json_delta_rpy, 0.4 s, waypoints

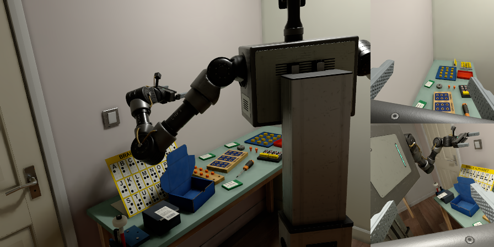R 341 -203 544, -29 96 -7, 96 28 -9, 110. L 430 425 521, 80 -59 -7, -59 -76 -26, 110. Base. Camera -999 425 751, 96 -2 -27, -5 -99 -10

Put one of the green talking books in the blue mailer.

{"right": {"position": {"x": -1.2, "y": 1.5, "z": 0.8}, "rotation": {"roll": 0.0, "pitch": -0.1, "yaw": 0.0}}, "left": {"position": {"x": -3.1, "y": 1.9, "z": 0.4}, "rotation": {"roll": 0.0, "pitch": -0.1, "yaw": 0.0}}, "base": {"forward": 6.3, "left": 0.0, "turn_left": 0.7}}
